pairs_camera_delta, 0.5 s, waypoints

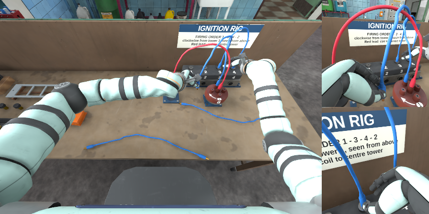R 346 -229 679, -59 -7 80, 64 -65 41, 23, tips 13 21 104, 18 57 105, 3 57 105. L 149 -98 536, 74 32 60, 8 83 -54, 6, tips 13 -30 104, 18 -50 107, 4 -46 105. Base. Head 0 52. Camera 587, 0 -54 -84

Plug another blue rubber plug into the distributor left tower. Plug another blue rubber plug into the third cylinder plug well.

R: position x=+52 y=+60 z=-72 rotation rx=-0.1 ry=-7.3 rz=-11.4 grip=-1 thumb thumb_x=+0 thumb_y=+0 thumb_z=+0 index index_x=+0 index_y=+0 index_z=+0 middle middle_x=+0 middle_y=+1 middle_z=+0 | L: position x=+63 y=-27 z=+37 rotation rx=+0.2 ry=+1.3 rz=+4.5 grip=-6 thumb thumb_x=+3 thumb_y=-17 thumb_z=-6 index index_x=-1 index_y=+16 index_z=-6 middle middle_x=+0 middle_y=+3 middle_z=-2 | base forward=+0 left=+0 turn_left=+0.0 | head pan=-0.1 tilt=-0.1
